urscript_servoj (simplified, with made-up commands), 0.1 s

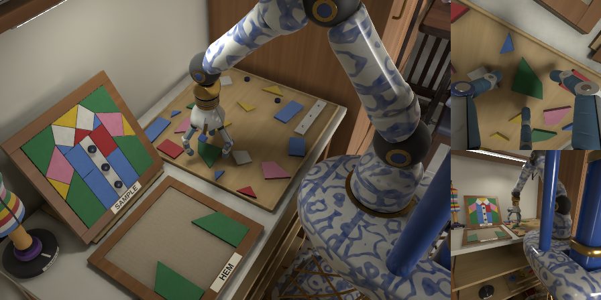R joints -19 30 0 107 1 43 13, 481 144 48, 0 0 -100, 100 10 0, 89, tips 0 -53 147, 46 27 147, -45 26 146. Torso joints 527. Base. Camera -59 680 845, 46 -51 -73, -75 -66 -1
servoj([-0.3314, 0.5184, -0.0046, 1.8753, 0.0097, 0.7490, 0.2204])
rq_move(95)
set_thumb([0.000, -0.053, 0.147])
set_index([0.046, 0.027, 0.147])
set_middle([-0.045, 0.026, 0.146])
set_torso([0.527])
set_base([0.000, 0.000, 0.0000])

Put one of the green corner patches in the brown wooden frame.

servoj([-0.3323, 0.5423, -0.0190, 1.8703, 0.0103, 0.7266, 0.2456])
set_base([0.000, 0.000, 0.0002])
